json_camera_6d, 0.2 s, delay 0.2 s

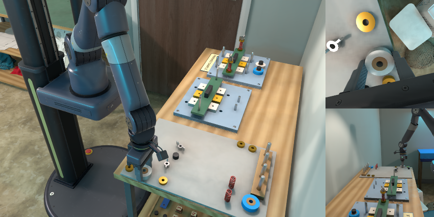R -60 202 919, 0 78 62, -46 55 -70, 49. Base. Camera 1531, 1 -79 -62
{"arm": {"position": [-0.060, 0.202, 0.919], "rotation": [0.890, 0.283, -0.358, -0.456, 0.552, -0.698], "gripper": 0.049}, "base": [0.000, 0.000, 0.000]}

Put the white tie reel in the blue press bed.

{"arm": {"position": [-0.060, 0.197, 0.913], "rotation": [0.890, 0.283, -0.357, -0.456, 0.552, -0.698], "gripper": 0.039}, "base": [0.000, 0.000, 0.000]}
